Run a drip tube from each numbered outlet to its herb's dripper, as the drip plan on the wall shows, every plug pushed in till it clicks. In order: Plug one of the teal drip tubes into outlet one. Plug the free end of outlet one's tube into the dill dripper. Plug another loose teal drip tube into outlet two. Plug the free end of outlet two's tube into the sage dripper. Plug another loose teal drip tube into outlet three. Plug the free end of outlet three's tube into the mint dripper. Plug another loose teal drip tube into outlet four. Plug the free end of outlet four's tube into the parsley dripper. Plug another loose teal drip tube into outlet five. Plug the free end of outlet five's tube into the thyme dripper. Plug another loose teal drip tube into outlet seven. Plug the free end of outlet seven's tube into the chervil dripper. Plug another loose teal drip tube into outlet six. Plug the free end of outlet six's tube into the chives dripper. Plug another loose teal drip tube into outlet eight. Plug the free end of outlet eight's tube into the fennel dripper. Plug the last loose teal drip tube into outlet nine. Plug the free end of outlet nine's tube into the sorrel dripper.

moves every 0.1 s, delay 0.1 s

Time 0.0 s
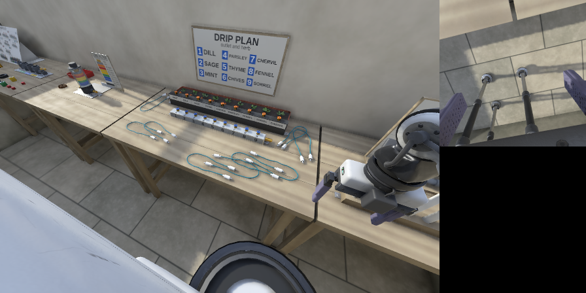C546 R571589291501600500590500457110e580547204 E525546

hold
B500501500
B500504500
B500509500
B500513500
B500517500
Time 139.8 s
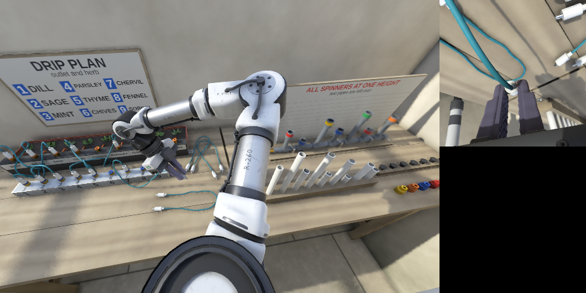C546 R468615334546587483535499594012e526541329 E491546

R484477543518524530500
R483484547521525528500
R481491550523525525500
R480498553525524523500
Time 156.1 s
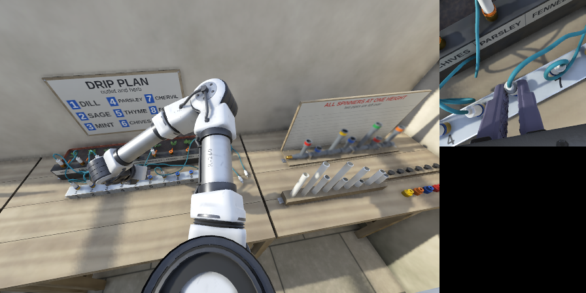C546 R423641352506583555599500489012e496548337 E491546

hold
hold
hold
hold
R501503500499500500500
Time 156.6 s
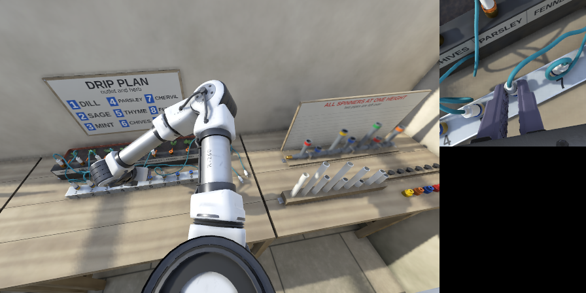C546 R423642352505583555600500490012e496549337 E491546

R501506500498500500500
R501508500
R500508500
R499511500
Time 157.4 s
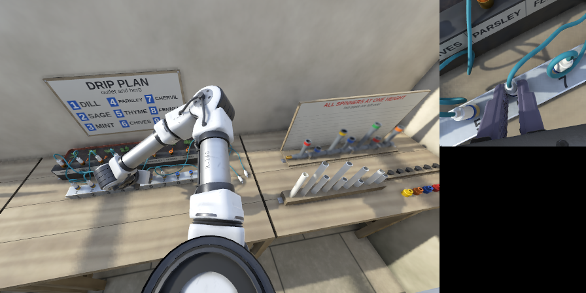C546 R423647353506583556600500490012e494553339 E491546

R501518500
R501509500
R501500500
R500499500
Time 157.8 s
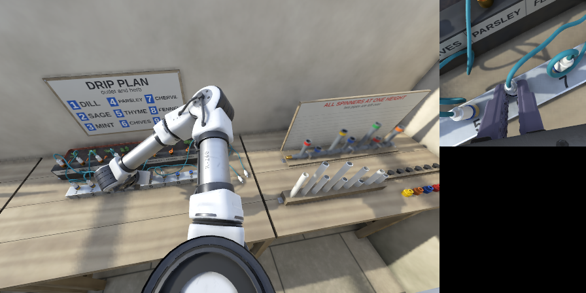C546 R423647353505583556600500490012e494553339 E491546

hold
R500499500
hold
R500499500500500500518
hold
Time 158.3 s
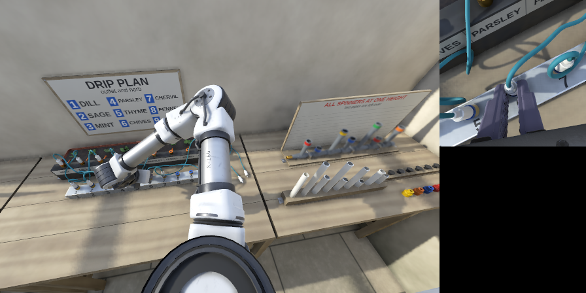C546 R423647352505584554600500490012e495552338 E491546

hold
hold
hold
hold
R501488492
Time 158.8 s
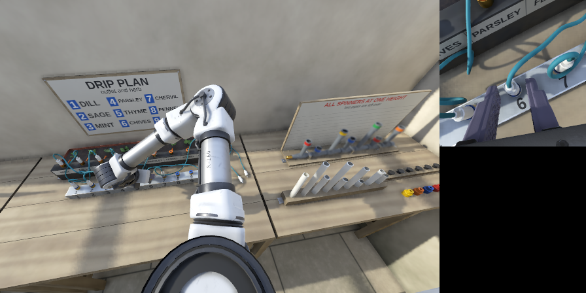C546 R423646352505584554600500490030e495552338 E491546

R503475484498501500500
R516468481489507502500e527483494
R531470481478514504540e552496495
R541479482470519507540e568510493
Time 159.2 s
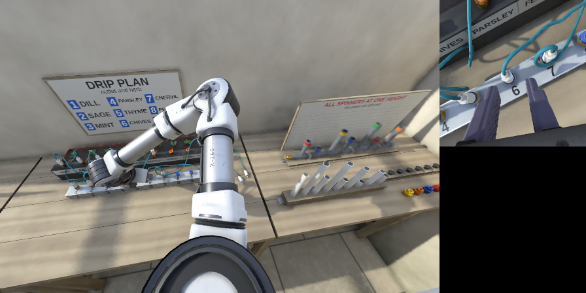C546 R426638347507587548599500486030e500547337 E491546

R544490483467521509540e573522490
R544497484466522512540e576528483
R542499485467522515540e575534476
R541499486469522518534
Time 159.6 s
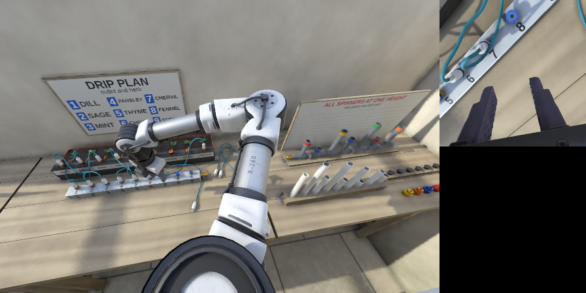C546 R444632339501600504591500458046e530554332 E491546

R541499487470522520500
R542499486472522523500
R544500486475522525500
R546502485478520525500
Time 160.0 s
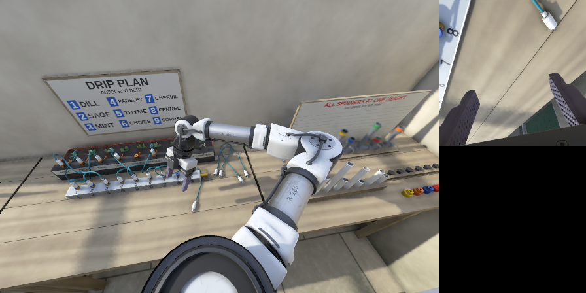C546 R461632333467588466572500431080e561573314 E491546

R546505485481518524500
R538509488487513517500
R527511492493507509500
R513508495497502503500
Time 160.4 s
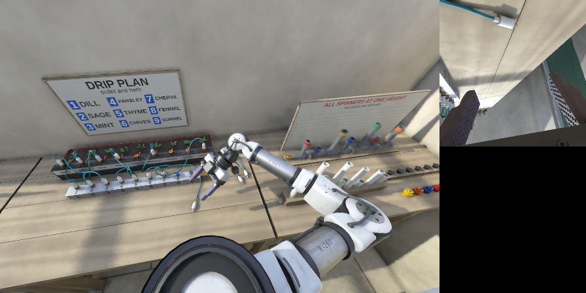C546 R480633327431560460551501414080e578595284 E491546

R504504498
hold
hold
R496509500502493498460
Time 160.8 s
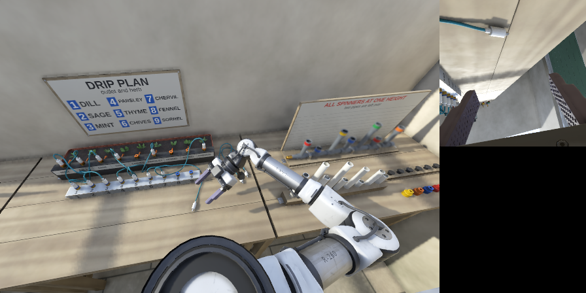C546 R483636326429557459549500413080e579597279 E491546

R492518498503486496460
R489521497504481494460
R490520498505480493462
R491519498506479494500
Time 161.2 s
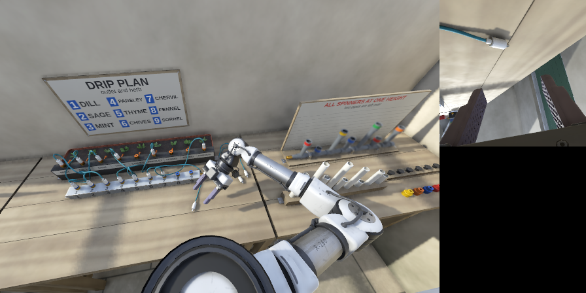C546 R480641325440562450564500423055e576597289 E491546

R491519497507479495500
R490520497507479495500
R491521498507480496500
R493522498506483497500
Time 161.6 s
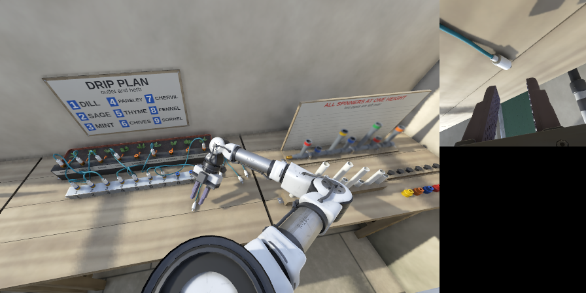C546 R476650324462572441584500446032e567596303 E491546

R495522499504488498500
R498517499502493499500
R499511499501498500468
R500505500
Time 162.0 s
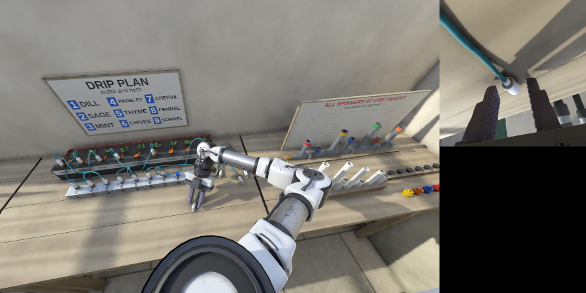C546 R474659324476576440593500463032e561597310 E491546

hold
hold
hold
hold
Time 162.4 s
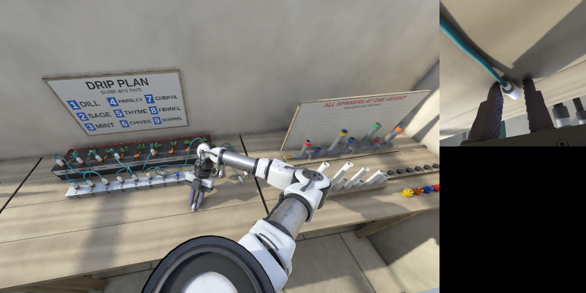C546 R474659324476576440593501463017e561597310 E491546

R501503499500500499500
hold
hold
R498488501502500498500
R495472504505498497500
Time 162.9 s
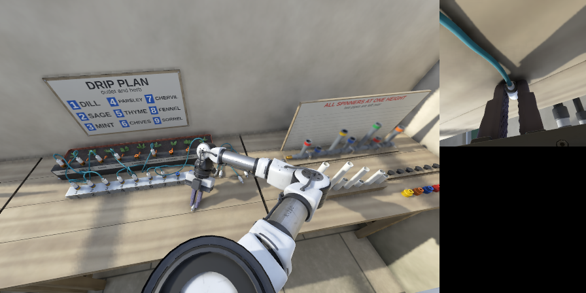C546 R474659324476577440593500464012e561597310 E491546

R486458510511496496500
R477453516517494495500
R470453521522492494500
R466456524525491493500
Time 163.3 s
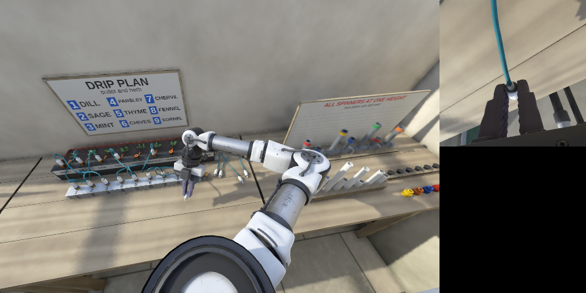C546 R467641329486588455595500470012e557585317 E491546

R462460526527490494500
R456464528529490495500
R449473531531489496500
R445482535533488497500
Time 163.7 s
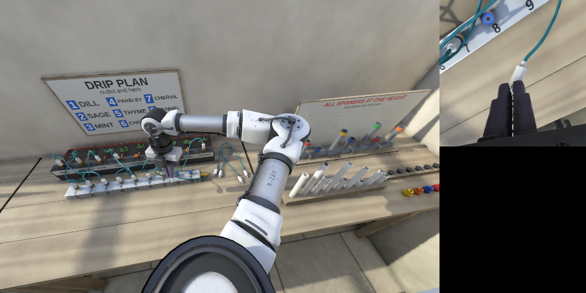C546 R450626341500600493599499484000e541566328 E491546

R449494537532489498500
R469499524520493500500
hold
hold
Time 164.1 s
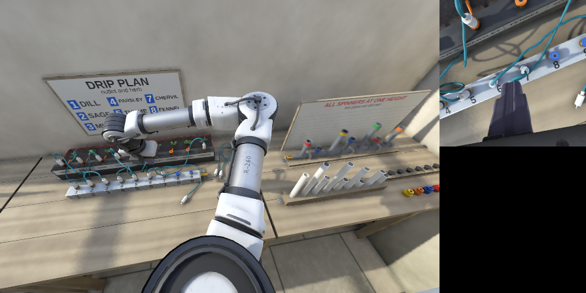C546 R434623353501596528600500497000e522555335 E491546

R500500500500500500500
hold
R500500500500500500540
R509505495494506500540
